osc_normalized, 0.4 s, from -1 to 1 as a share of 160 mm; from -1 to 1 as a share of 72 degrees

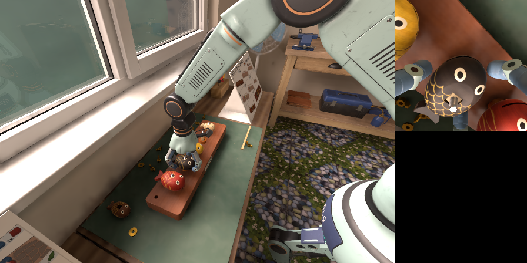R 512 -22 90, 0 -1 -100, -23 97 -1, 66, tips 0 -43 147, 35 19 146, -35 20 146. Base. Camera 291 363 592, 32 -71 -63, -92 -40 -1

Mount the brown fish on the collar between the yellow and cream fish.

[0.002, 0.003, 0.044, 0.000, 0.000, 0.000, 0.01, 0.000, 0.006, 0.000, -0.011, -0.003, 0.000, 0.000, 0.000, 0.000, 0.000, 0.000, 0.000]
